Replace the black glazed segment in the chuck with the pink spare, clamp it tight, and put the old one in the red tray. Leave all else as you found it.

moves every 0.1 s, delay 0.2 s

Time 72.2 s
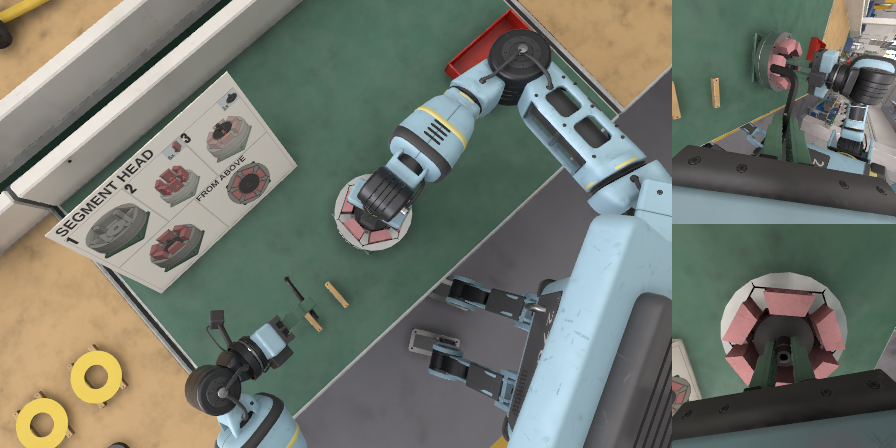C584 R521740283500600500584499446019e577685336 L489708238566551556542414530007e504700152

R501500500500527500500
R501497500500518500500
R501495500
R501494500
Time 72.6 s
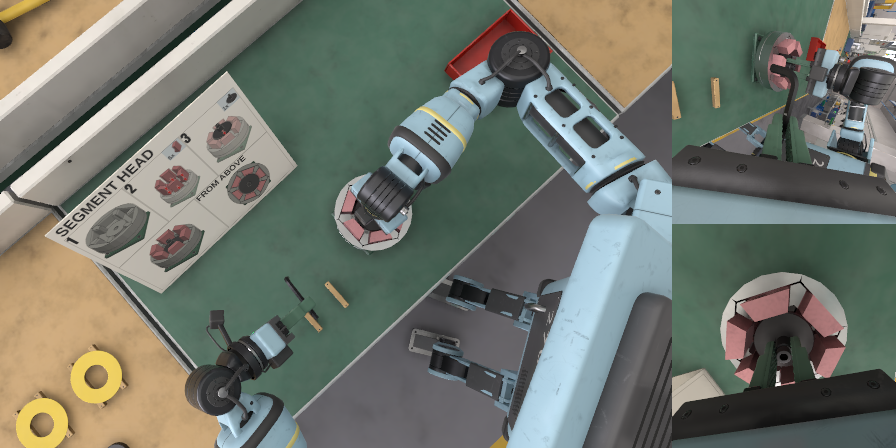C584 R521740283500600500557500418019e577686336 L489709238566551556541414530007e504700152

hold
hold
hold
R501495500500500500515 L507501504500501500500
R501494500e499494501 L514503510500503500500
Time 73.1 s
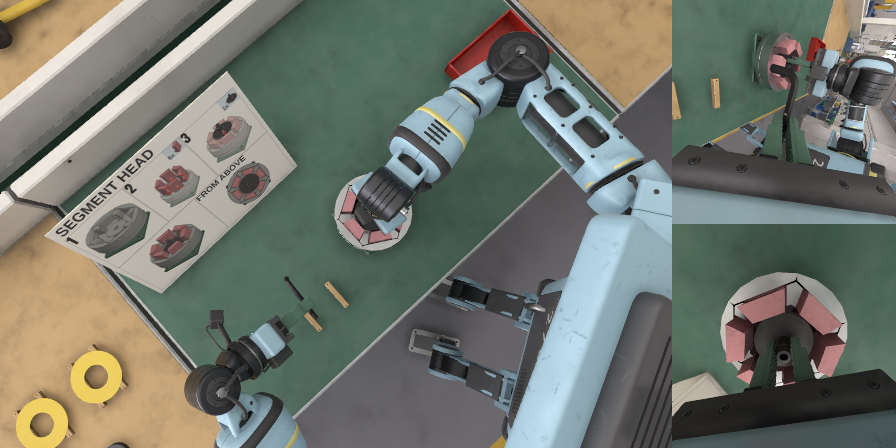C584 R521740283501600500556500417019e577686336 L489708238566551556542414530007e504700152

R501490500 L525506520500506500500
R501485501500499500495 L533507528500508500500
R503475504499493501500 L538508532499509500500
R507471508498485502481 L540508533499510500500
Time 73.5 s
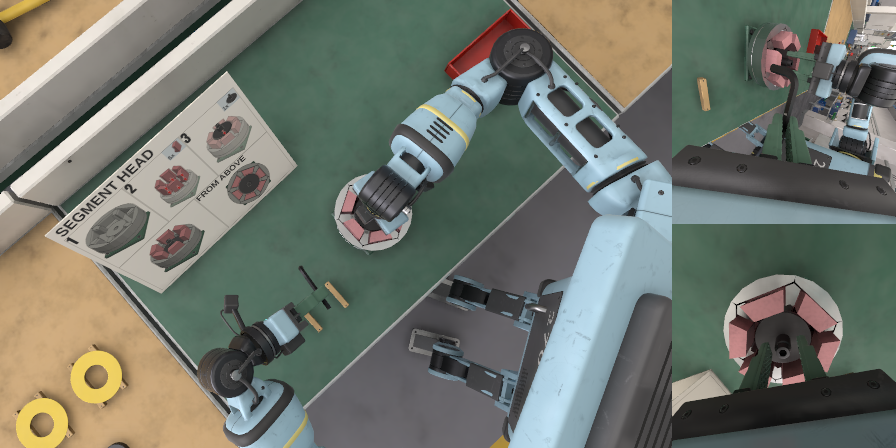C584 R522736283500600500556500417034e577684336 L499711246570551550544414526007e506702158

R513477517497471505500 L542508534499510500500
R520488524496459507492 L542508534500510499500
R522494527495455509500 L539508532500509499500
R521495526496455510495 L535509529500508500500
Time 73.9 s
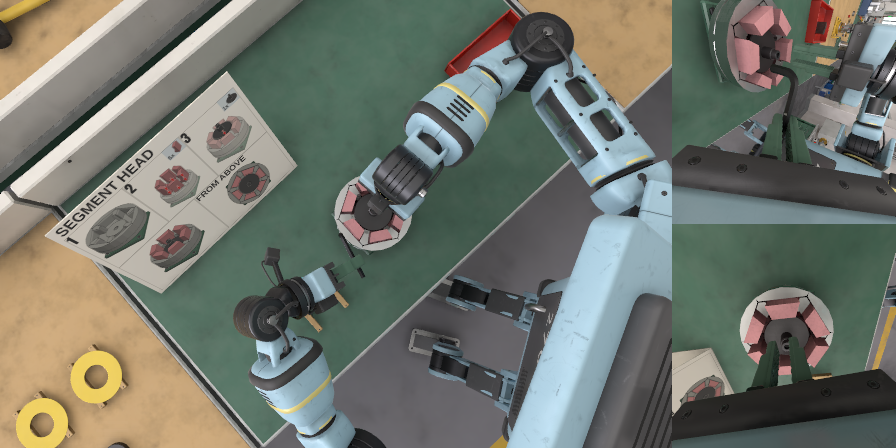C584 R526727288496600496579501439008e582680340 L514714258576551540547414522007e508703168

R521495525498455511500 L525513520500506500500
R520495523499457512500 L513517510
R520495523500459512500 L505519504500501500500
R519495523501460513500 L502517502
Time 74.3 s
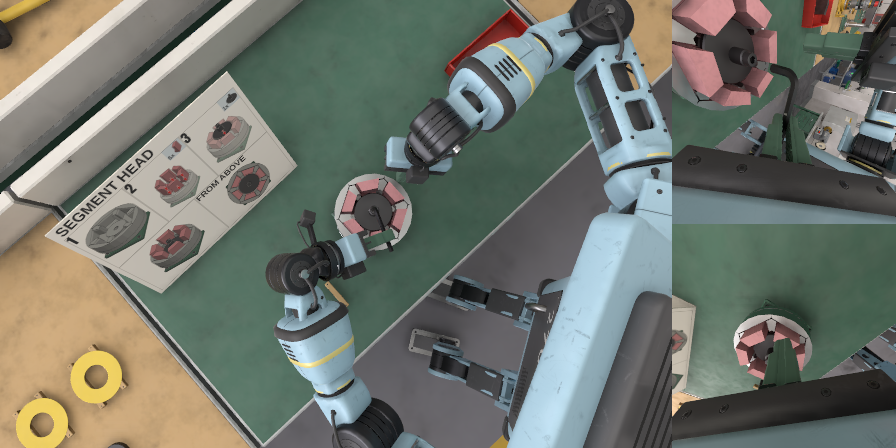C584 R535725299486598484599514500000e605677348 L527719269580551532548414517007e514703181

R517495521501464513500 L501512501
R513497516501473510500 L500506500
R508498510501483506500
R503499504501492503500
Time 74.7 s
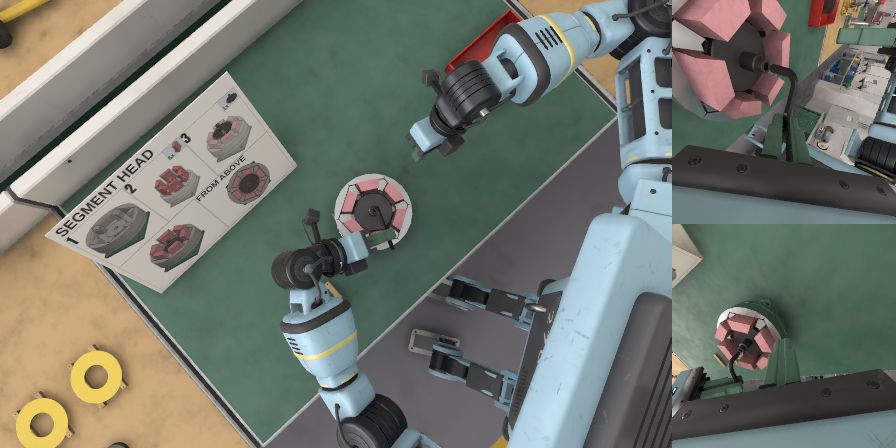C584 R543722309478594475578532554000e627671349 L528725270580551531548414516007e516705182

hold
hold
L500501500500499500500
L501503500
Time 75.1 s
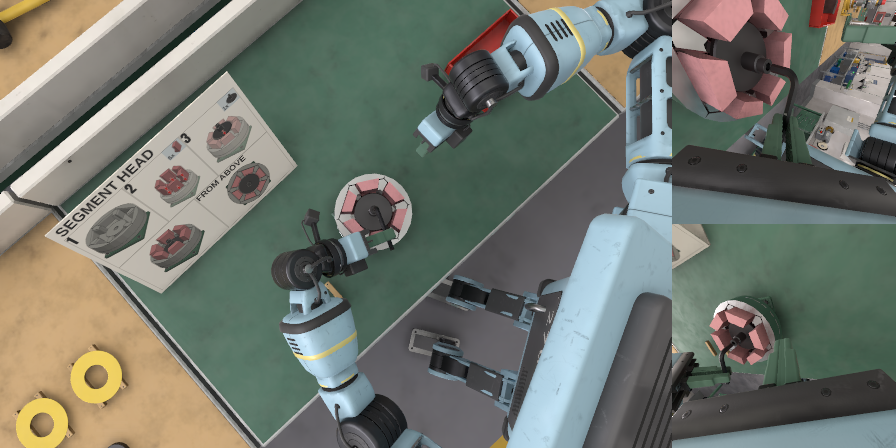C584 R544722310477594474573534560000e629671349 L528725269580551531548414516007e516705182

L501504500500499500500
L500503500
L500502500
L500503500
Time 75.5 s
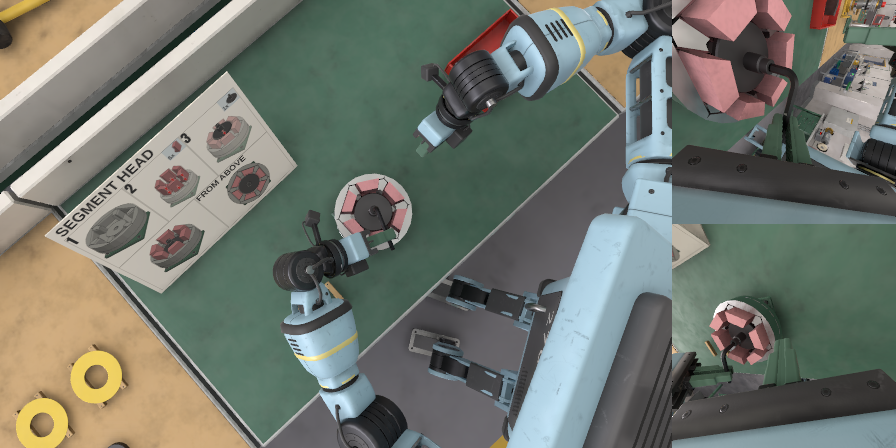C584 R544722310478594474573534559000e629671349 L528727269580551532548414517007e516706182

L500504500
L500504500
L500502500
hold
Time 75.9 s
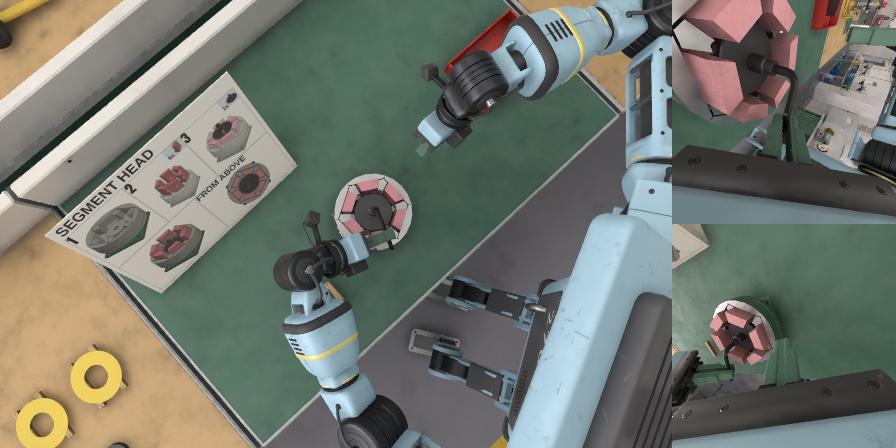C584 R544722310478594474573534559000e629671349 L528728270580551532548414517007e516707182

hold
L500500500500500500515
L500500500500500500513
hold
hold
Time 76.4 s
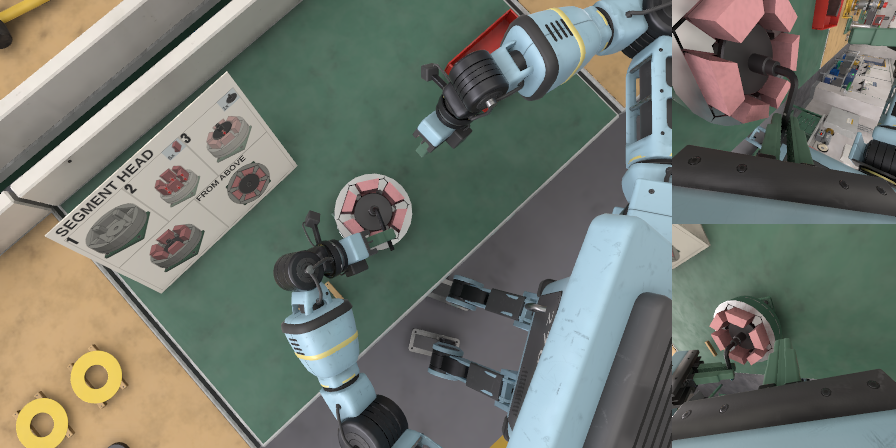C584 R544722310477594474573534559000e629671349 L528728270580551532548414517017e516707182

R499500497501500499500 L498499499
R497500493502500498500 L495497498
R492501484504500496500 L489493495500498500500
R488502474507500494500e458508501 L484489490499496500500e495500489
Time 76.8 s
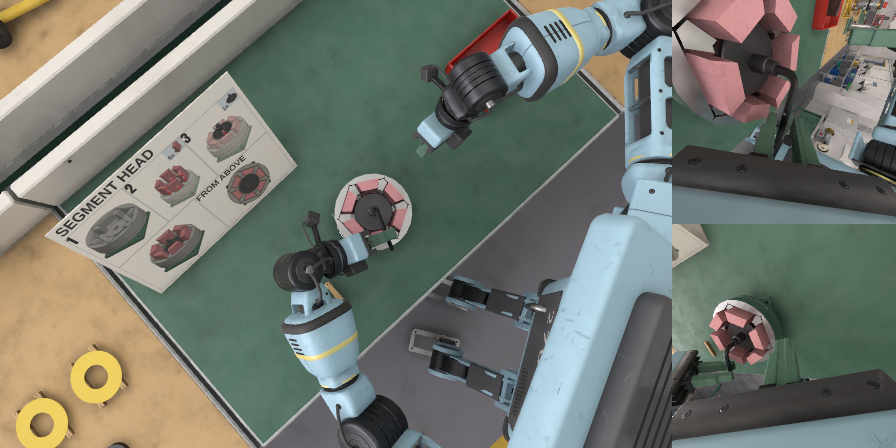C584 R544722309478594475573533560000e628671349 L528728269580551532548414517020e516707182

R485502469509500493500 L483488484499490501500
R484501468509500493500 L487490479500482501500
R486502468509501492500 L491491476501478501500
R486503468509501492500 L493490474501475501500
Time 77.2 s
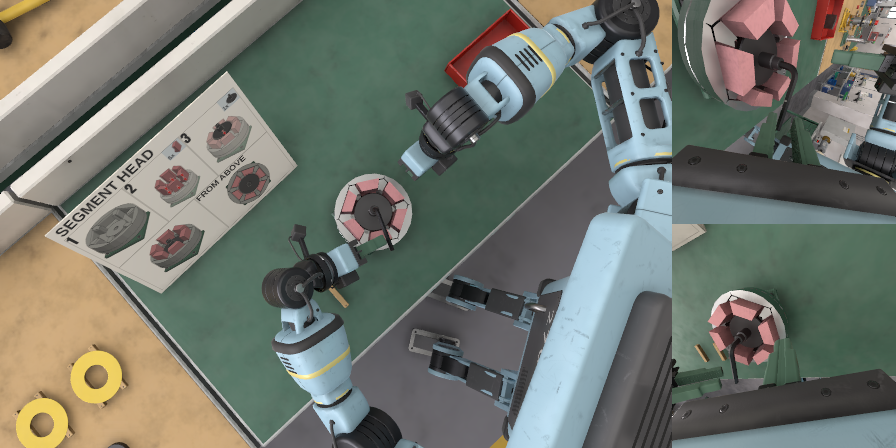C584 R539723299487598485575520563000e613674349 L522724264575552541547415523020e514708176

R485504467509500493500 L492489473501473500500
R488511472507500494500 L494491477502477499500
R492517481 L496494484502485499500
R497517491501500499500 L499497493501493500500
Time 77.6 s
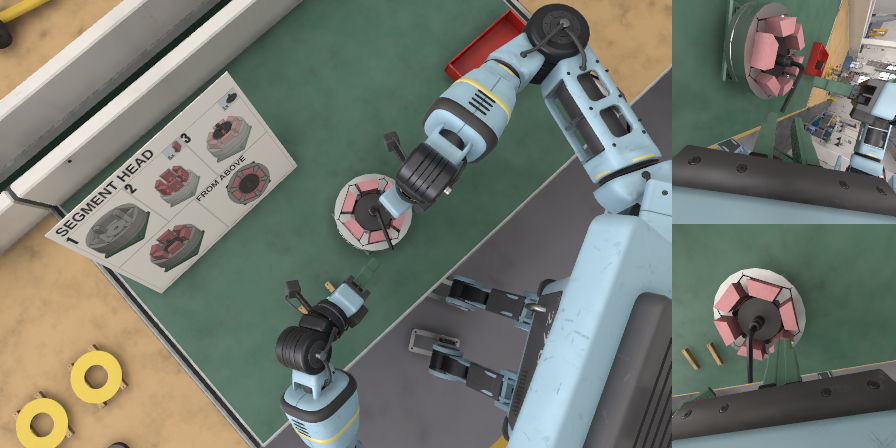C584 R532725283499600499577501564000e583679341 L518719252552551569534414538020e514718146

R498513496
R495507491
R489502482
R476500481
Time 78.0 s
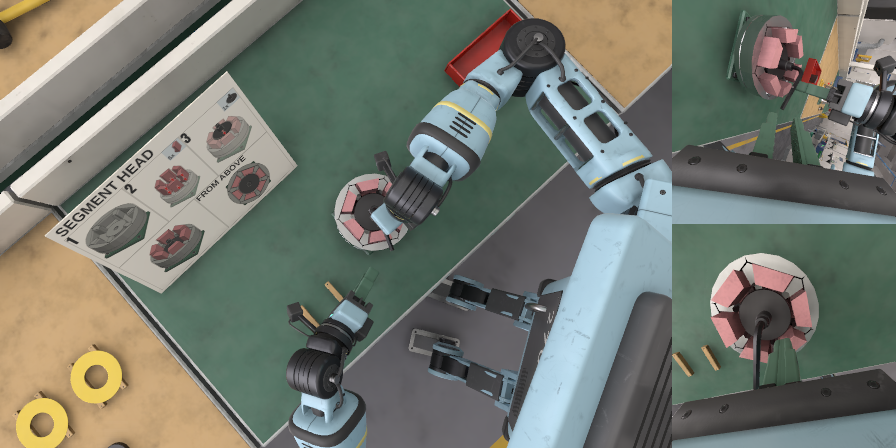C584 R531731281500600500577500563000e580682339 L518718250547551572532414540020e515719142

R465500487e472497482
R462500502
R465499519
R479500533
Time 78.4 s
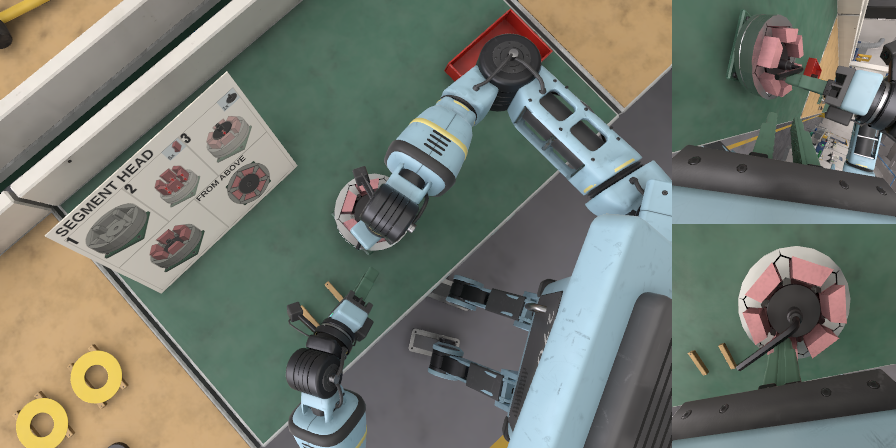C584 R520731274501600500577499564000e571682333 L518719250547551572532414539020e515719142

R496500541
R516500537
R532500526
R539501507
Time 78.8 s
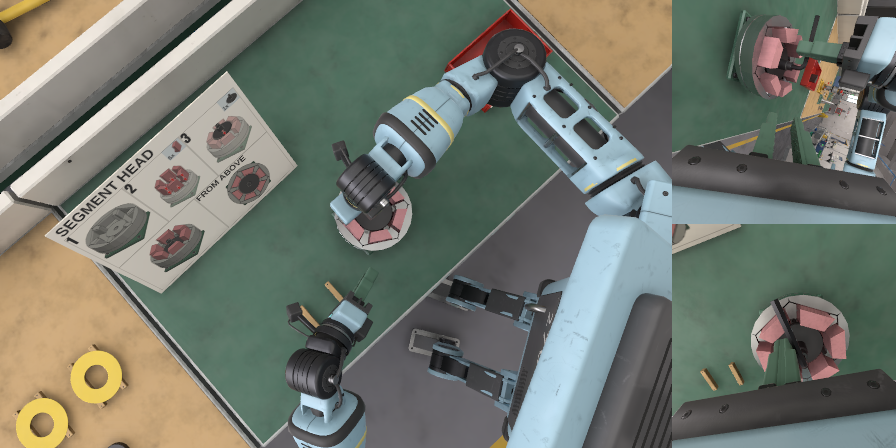C584 R513731288500600500577500564000e572681334 L518719250547551572532414539020e515719142

R539501489
R527501472
R512500461
R492500460
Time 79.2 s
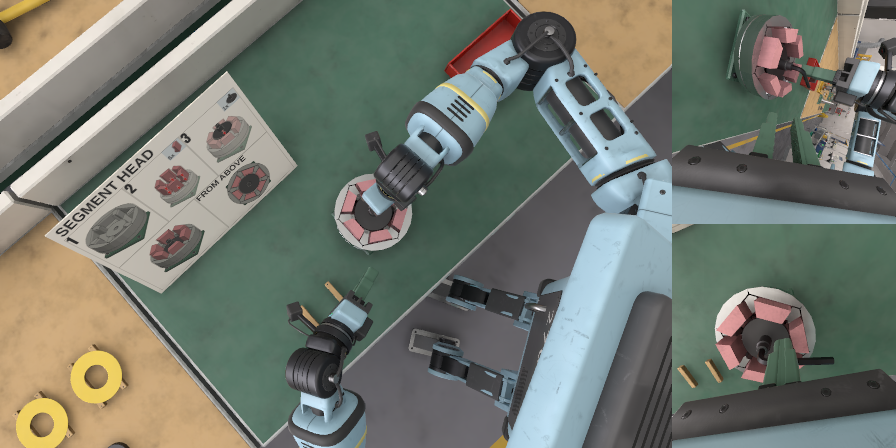C584 R528731289499600500577501563000e584681341 L518719251547551572532414539020e515719142

R474500467
R463500484
R460500503
R468499523
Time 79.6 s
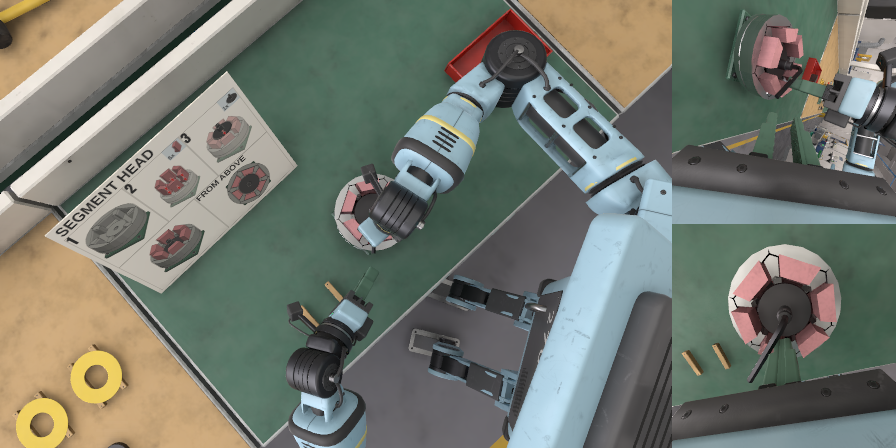C584 R521732275500600500577499564000e570683332 L518719250547551572532414539020e515719142

R481499536
R501500540e522493517
R520500536
R534500521
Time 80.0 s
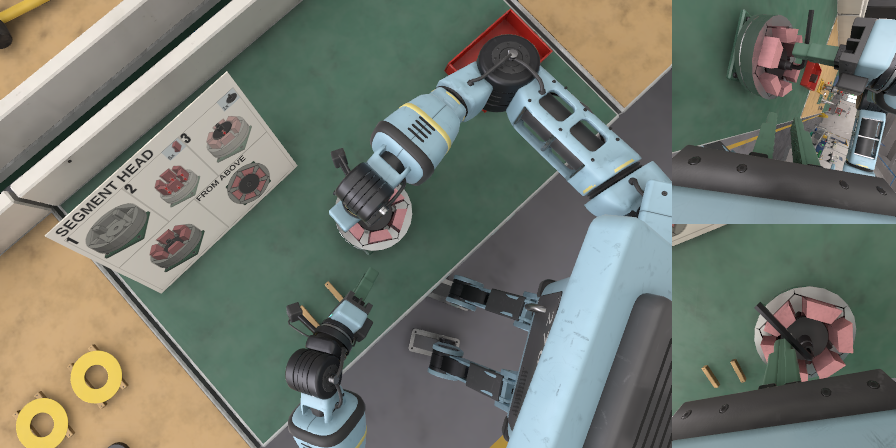C584 R512731285500600500577500564000e570682332 L518719250547551572532414539020e515719142

R541501505
R536501484
R525501468
R506500460
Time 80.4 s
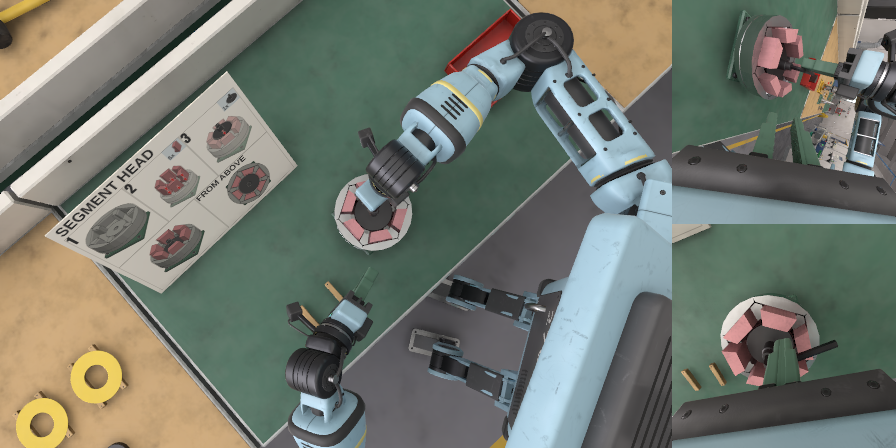C584 R526732291499600500577501563000e583681341 L518718250547551572532414539020e514719142

R489500460
R472500473
R461500487
R461500508
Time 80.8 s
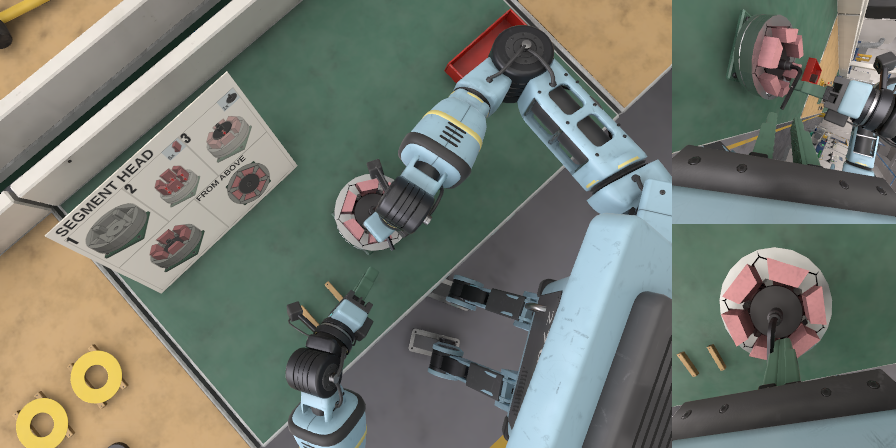C584 R526732276500600501577500564000e576683336 L518719251547551572532414539020e514719142

R470500526
R487499537
R505499541
R523500533e533493521
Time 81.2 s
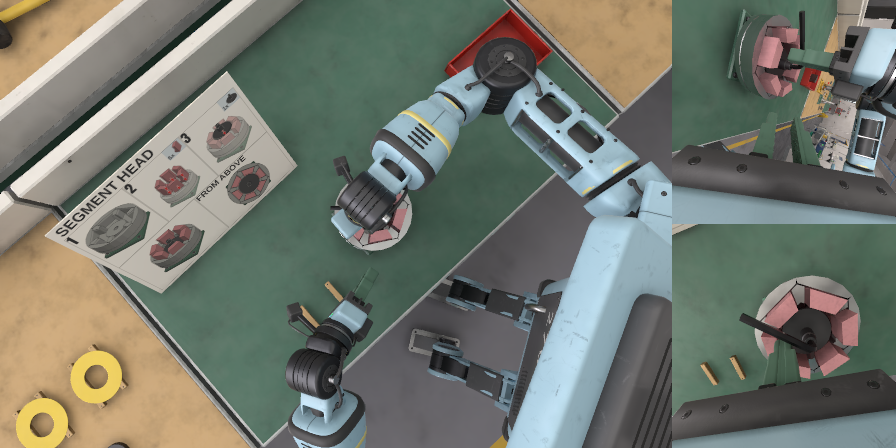C584 R512732283500600500577500564000e571682333 L518719250547551572532414539020e514719142

R536501518
R539501498
R536502480
R521501467
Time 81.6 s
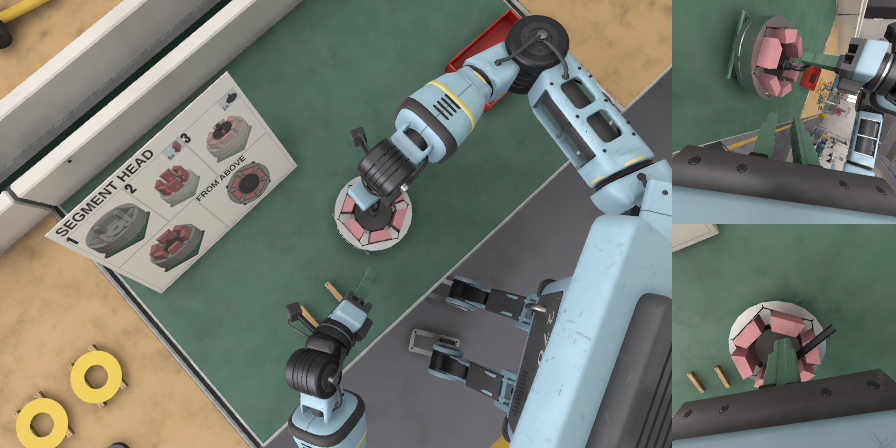C584 R523732292499600500577501563000e581680339 L518718250547551572532414539020e515718142

R503500459
R483500463
R468500474
R462500493
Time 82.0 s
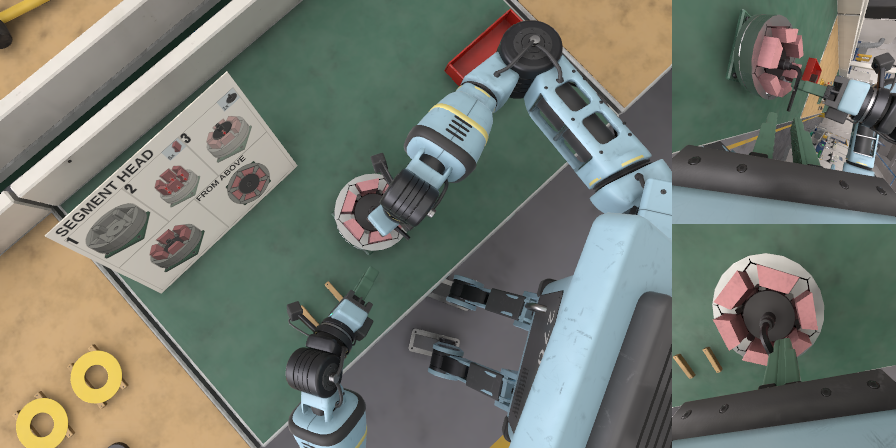C584 R528732278500600500577500564000e579682338 L518719251547551572532414539020e515718142

R461499512
R474499530
R489500540
R510500539
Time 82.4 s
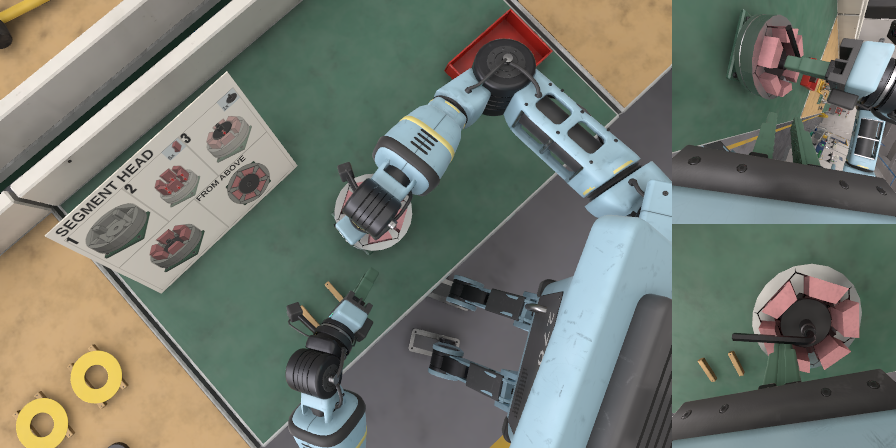C584 R513732278501600500577500564000e569683331 L518719250547551572532414539020e515718142

R527500531
R537501513
R540501495
R532501481e509498505
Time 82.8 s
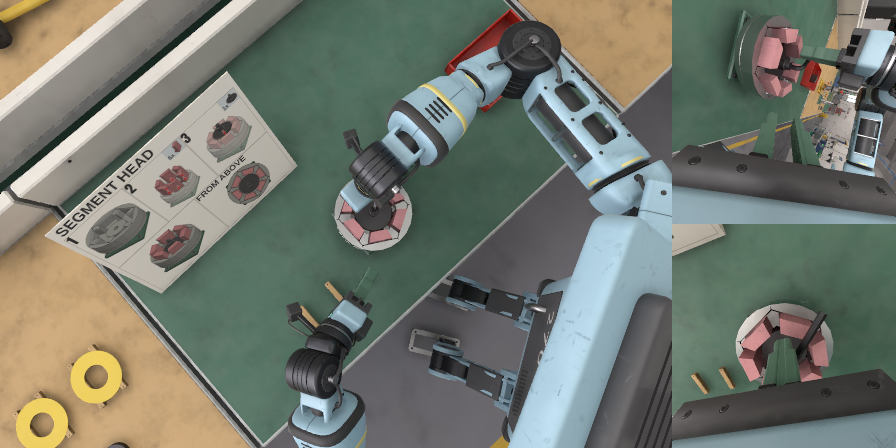C584 R519732292500600500577501563000e578681338 L518719250547551572532414539020e515718142

R520500473
R509500474
R502500480
R501500487
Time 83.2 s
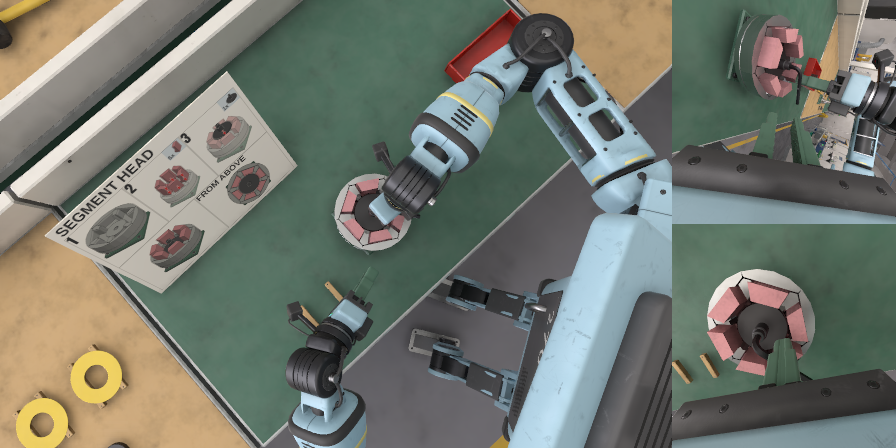C584 R530732284499600500577500564000e583681340 L518719251547551572532414539020e515719142

R500500495
hold
hold
R501496500 L503502504
R502492502 L507504510
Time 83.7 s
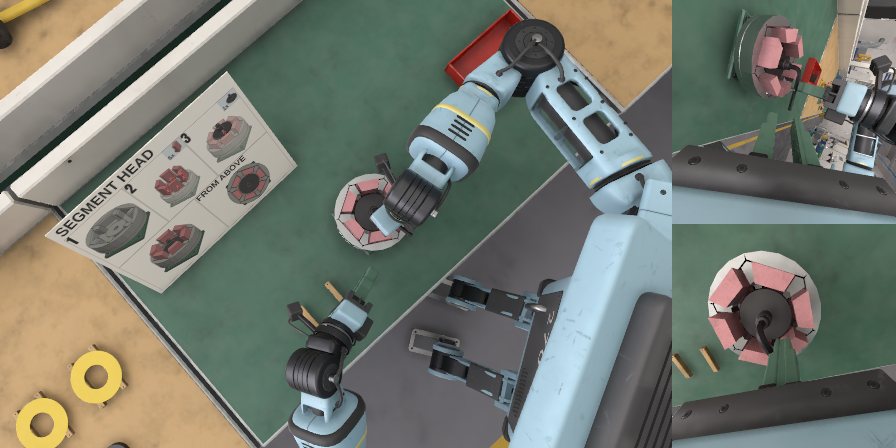C584 R531732281500600500577500564000e580682339 L518719250547551572532414539020e515718142

R504485506 L513508520500501500500
R506480511498500501521 L518512528500502500500
R510484522495500504500 L522514534500503499500
R514491533492500507533 L524515536
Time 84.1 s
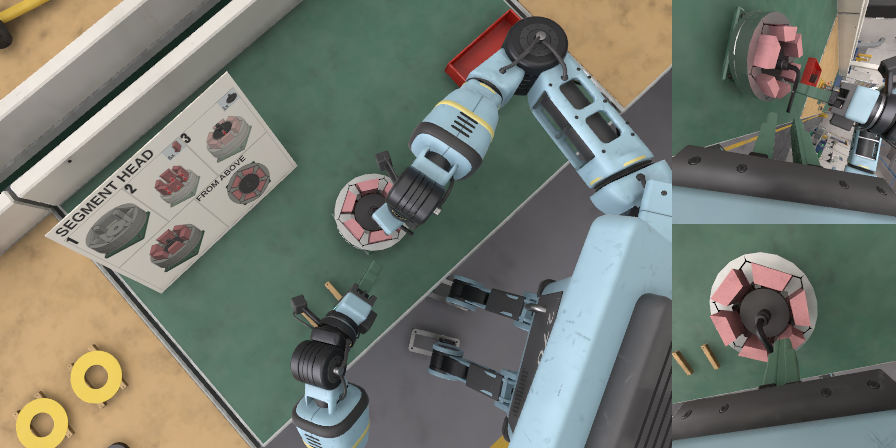C584 R532729281500600500577500564000e581680339 L521720255548551572532414539020e515719146

R518495540489500508500 L522514531500501500500e510508528
R518495541488499509505 L518512525500501501500
R516496539489499509500 L513511518
R514496534491500508500 L508508513
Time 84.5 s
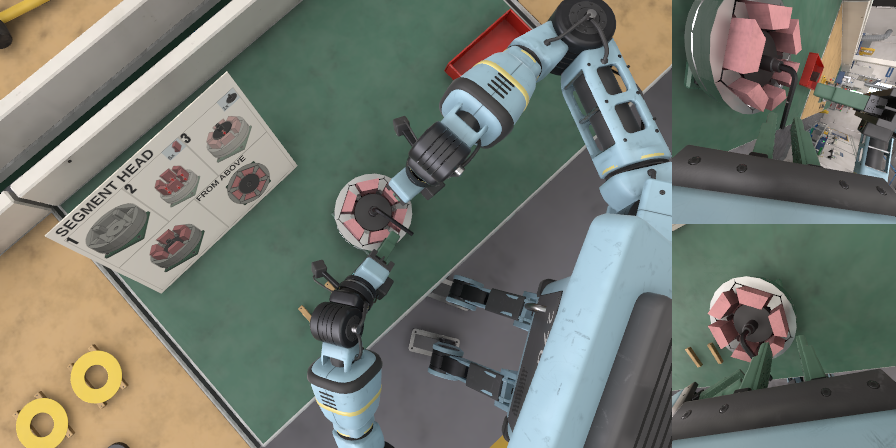C584 R537724294491599489577514563033e602677347 L530726269551550570533413538020e519722159

R511497525494500506500 L504506506
R506498516496500504500 L502502502
R503500507
R501500502
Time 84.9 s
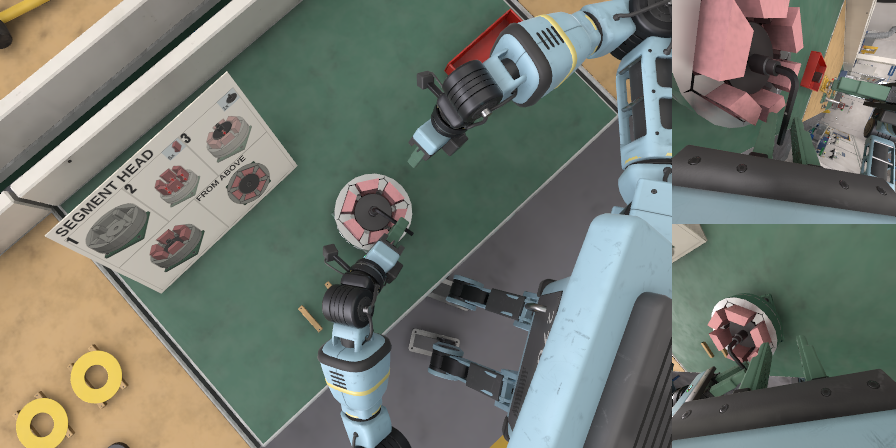C584 R544722309479595475573532560034e628671349 L535730275551550570534414538020e521723164

R500500500500500500500
L500500500500500500480
hold
hold
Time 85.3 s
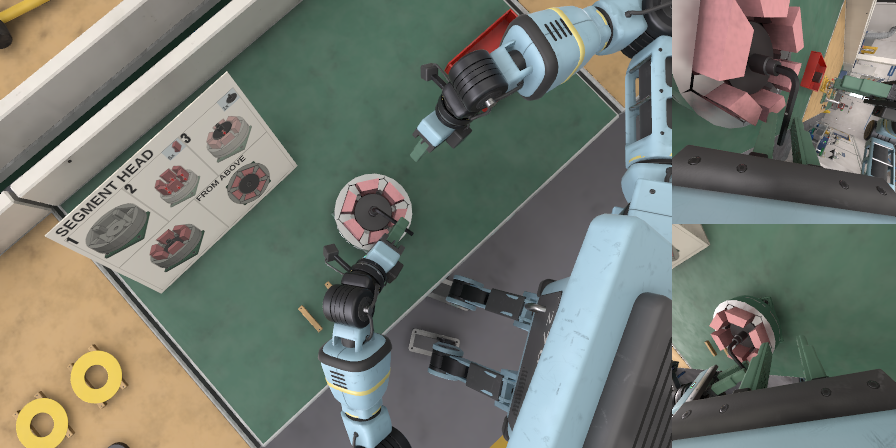C584 R544722310478594474573534560034e629671349 L535730275551550570534414538020e521723164

hold
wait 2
L498500498500505499500
L497500496500510499500
L496500495500511500500
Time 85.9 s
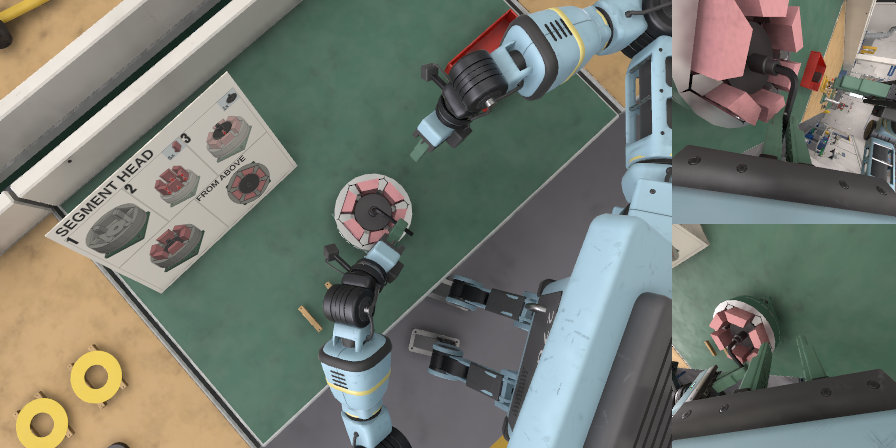C584 R544722310478594474573534560034e629671349 L535730275551550570534414538007e521723164

L496500495500511501500
L495501495500512501500
L495501495500512501500
L495501495501512501500
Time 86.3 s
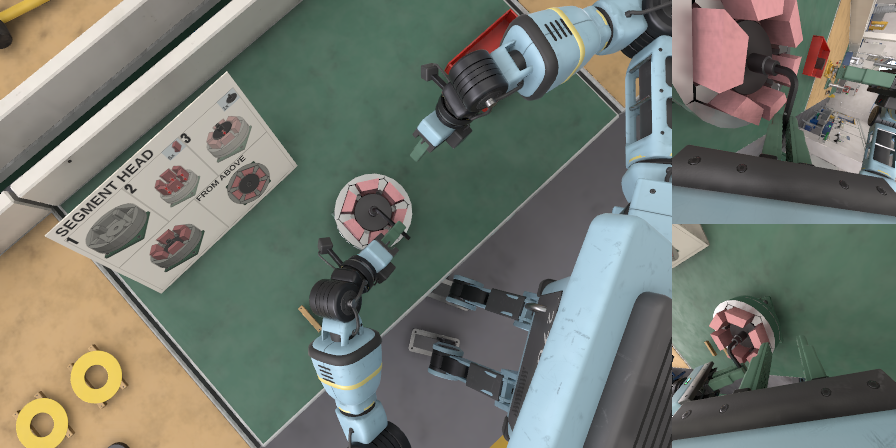C584 R544722310478594474573534560034e629671349 L533730273561550562538413532007e519720167

L495501495501512501500
L495501495500512501500
L494501495500512501500
L493501495501513501500
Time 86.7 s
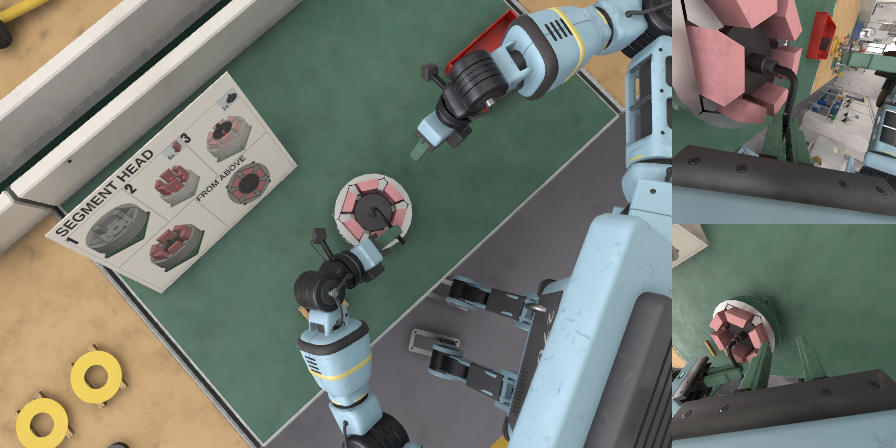C584 R544722310478594474573534560034e629671349 L532730271572549549543413525007e518715174

L493501495501512501500
L494501496502508502500
hold
hold
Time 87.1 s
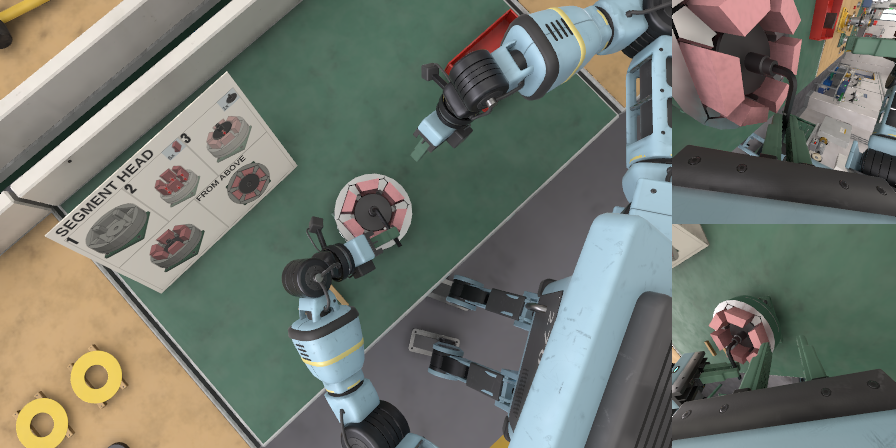C584 R544722310478594474573534560034e629671349 L531730271578549538545413520008e517711179

L499501500498495501500
L503500502494490499500
L503500502496492499500
L501499501
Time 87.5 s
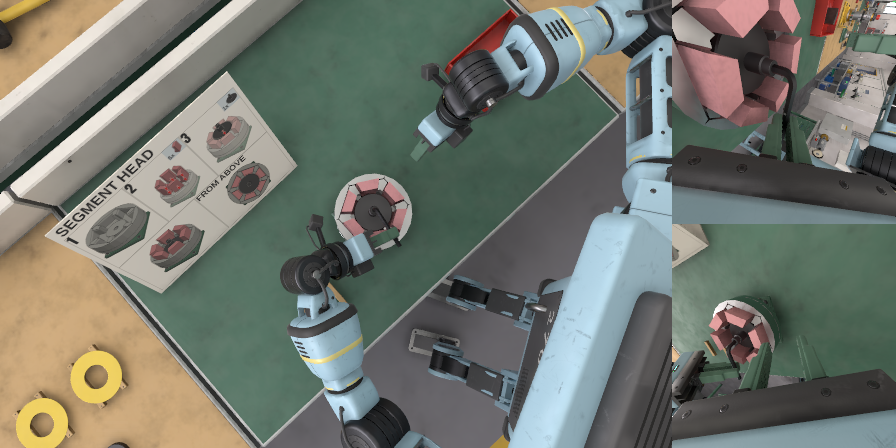C584 R544722310478594474573534560034e629671349 L531730271578549538545413521007e517711179

L500498500499499500500
L500496500
L500494500
L500493500
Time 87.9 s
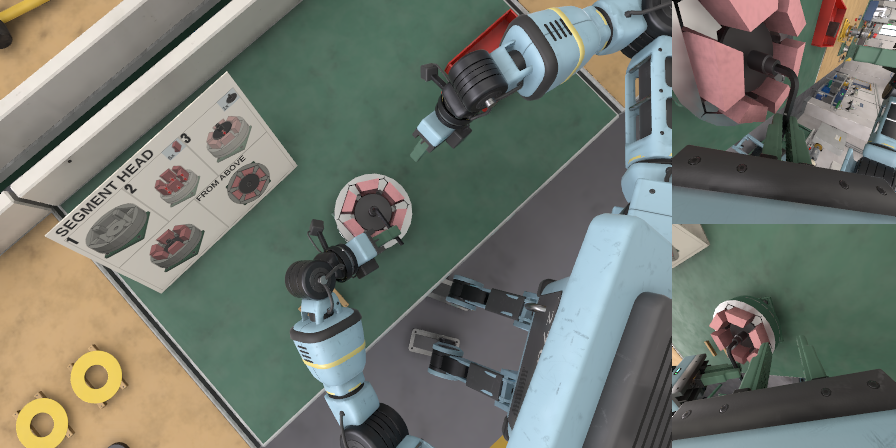C584 R544722310478594474573534560034e629671349 L531730271576550542542414528007e517712177

hold
hold
hold
L500493500
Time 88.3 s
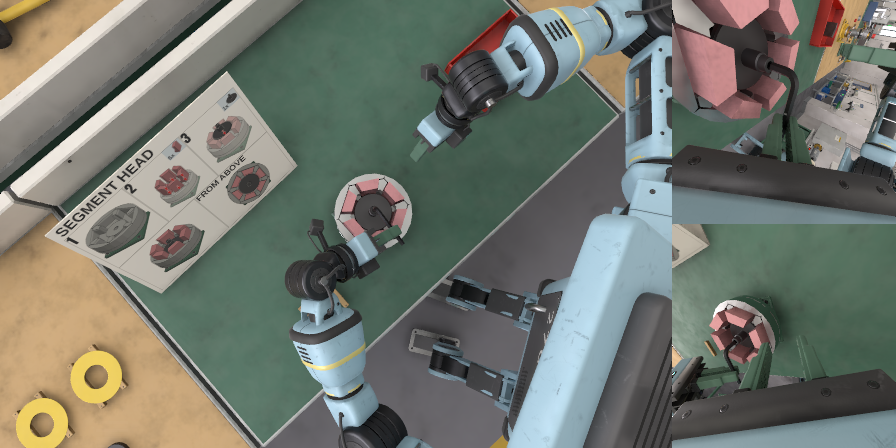C584 R544722310478594474573534560034e629671349 L531727271575551542542414528007e517711177

L500486499501500501500
L495485494504501508500
L489491488507503515500
L483500481511506524500
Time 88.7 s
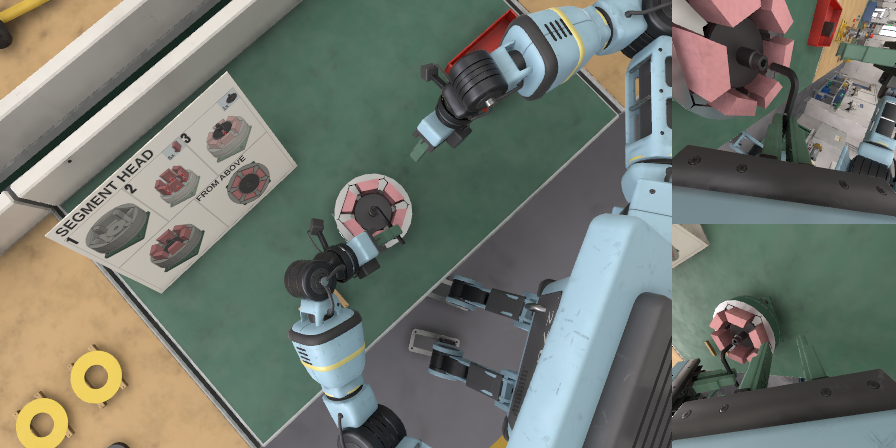C584 R544722310478594474573534560034e629671349 L531724271574552542544414527007e515710175

L479510476513509531500
L476515473512511535500
L475514472511512535500e491498467
L475514472508514535500
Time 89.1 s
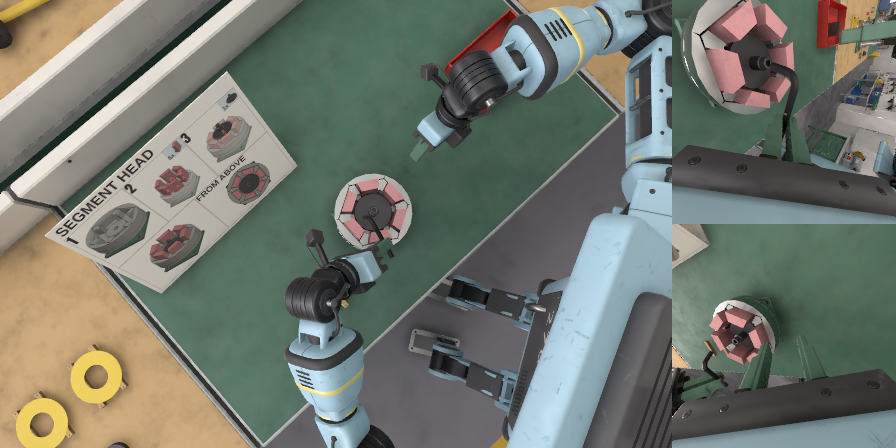C584 R544722310478594474573534560034e629671349 L525724264559567545571430511007e511708167

L476514472505515535500
L475512473503516535500
L475512472500517535500
L475513471497517535500
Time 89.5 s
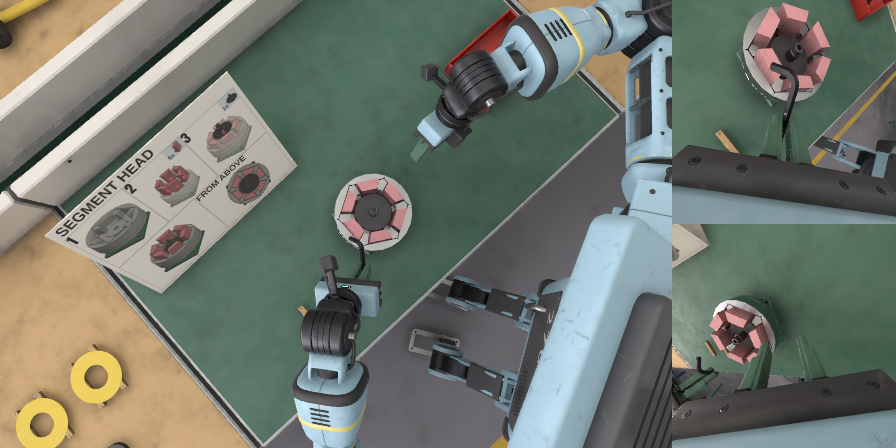C584 R544722310478594474573534560034e629671349 L513731250524586546597482483007e506705150

L474512471495517535500
L475511472492517533500
L476511472490517531500
L479514476490515527500
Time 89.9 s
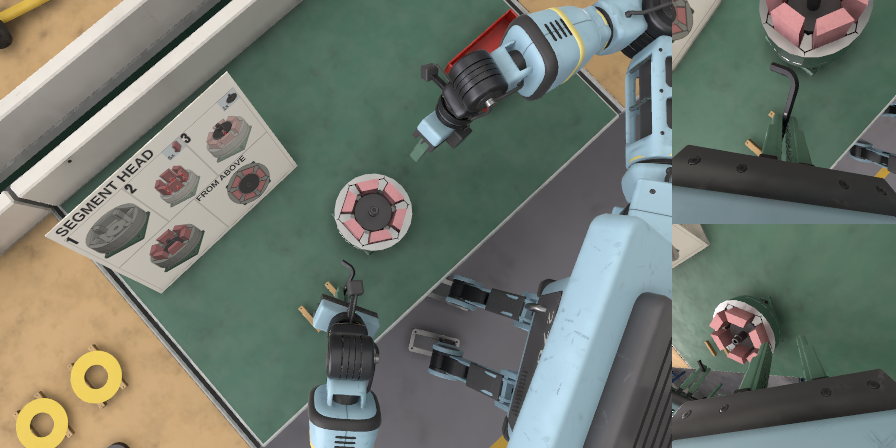C584 R544722310478594474573534560034e629671349 L503736239493591541589525462007e504702141

L483518480490512522500
L489523487493507514500
L494528492496503508500
L498531496498501503500
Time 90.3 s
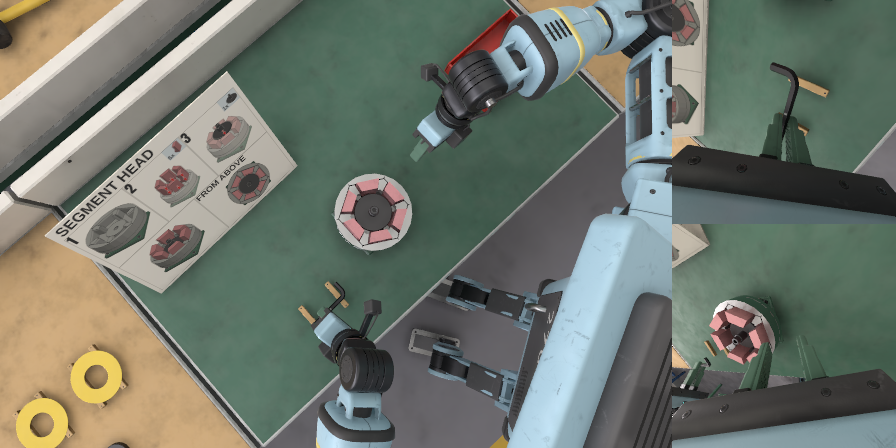C584 R544722310478594474573534560034e629671349 L493743228462587532560549437007e504699134

L499529499
L500521501
L501513500
L501506500
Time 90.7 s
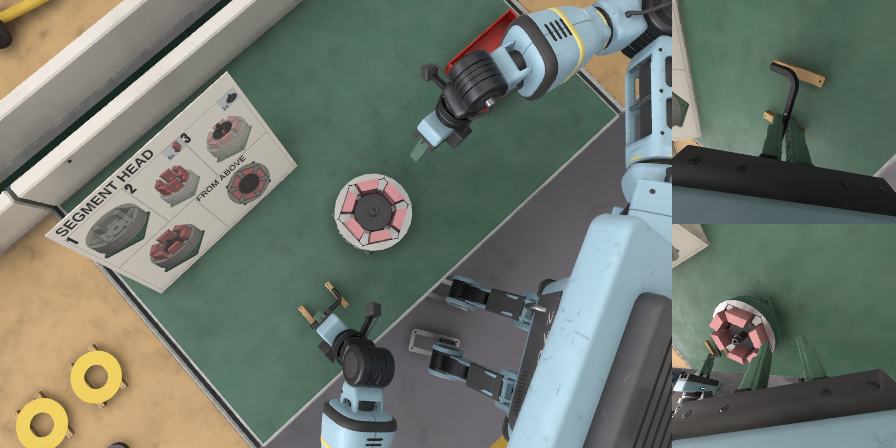C584 R544722310478594474573534560034e629671349 L492755227459586531557550435007e506704133

L500502500500500500514
L500500500500500500509
hold
hold
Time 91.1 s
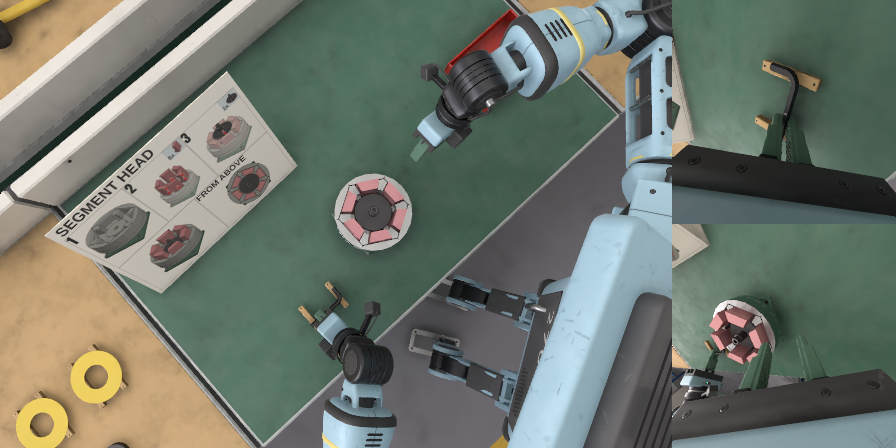C584 R544722310478594474573534560034e629671349 L492757227459586531557550435012e507705133

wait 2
L503492497500500500504
L507483494500500500508
L508477494
L507473495500500500508
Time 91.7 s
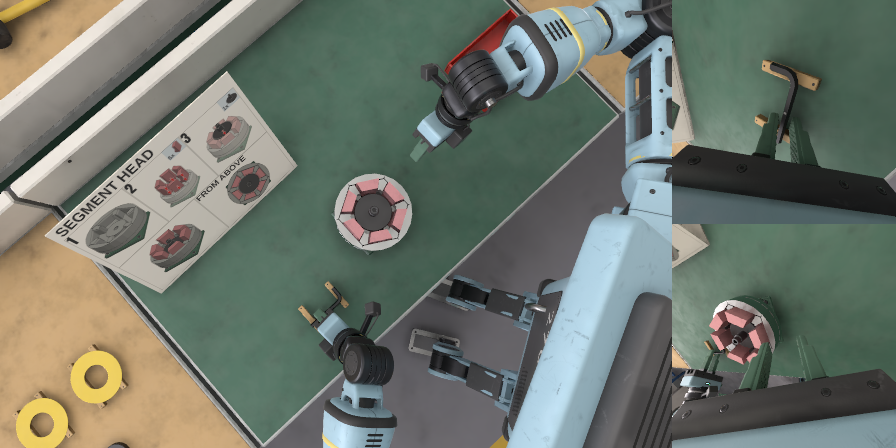C584 R544722310478594474573534560034e629671349 L493755226459586531557551435024e506703132

L505464497
L503457498500500500506
L503456498
L502460498
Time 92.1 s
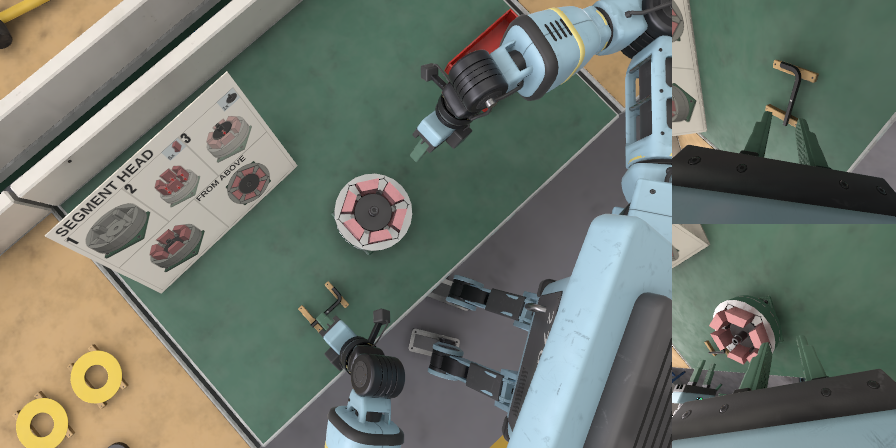C584 R544722310478594474573534560034e629671349 L496741224459586531556551435038e504697131

L502470499
L501482500
L500492500
L500498500500500500505
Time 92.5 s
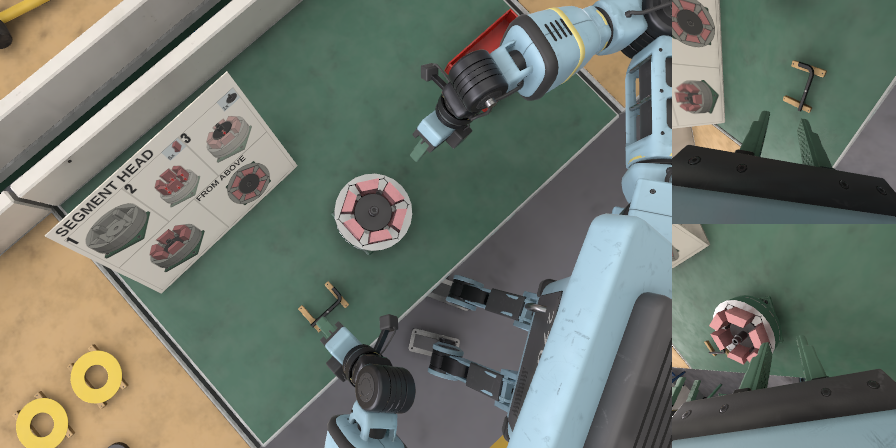C584 R544722310478594474573534560034e629671349 L497727223459586531556551435038e502692132

hold
L500500500
L500500500500500500497
hold
